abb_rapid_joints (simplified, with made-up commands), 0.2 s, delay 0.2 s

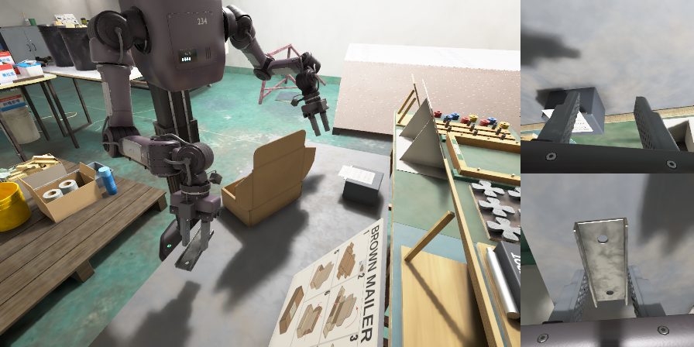R joints 10 15 -1 96 -36 -94 98, 529 -313 108, 21 -30 -93, 89 46 6, 40. L joints -20 44 20 122 -71 -43 86, 430 359 153, 50 0 -87, 0 100 0, 55. Torso joints 798. Base. Camera 951 -504 605, -59 58 -56, 70 71 0
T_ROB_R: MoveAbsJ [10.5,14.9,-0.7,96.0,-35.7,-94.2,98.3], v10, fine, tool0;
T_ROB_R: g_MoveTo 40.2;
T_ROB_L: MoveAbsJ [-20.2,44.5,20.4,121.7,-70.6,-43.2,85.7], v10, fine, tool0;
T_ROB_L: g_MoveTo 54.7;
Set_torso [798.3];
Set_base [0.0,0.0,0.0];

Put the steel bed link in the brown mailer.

T_ROB_R: MoveAbsJ [-4.0,1.8,6.5,117.7,-51.2,-94.8,82.5], v500, fine, tool0;
T_ROB_R: g_MoveTo 29.3;
T_ROB_L: MoveAbsJ [-20.0,44.4,20.1,121.4,-70.4,-43.3,85.5], v10, fine, tool0;
Set_base [0.1,0.1,0.0];
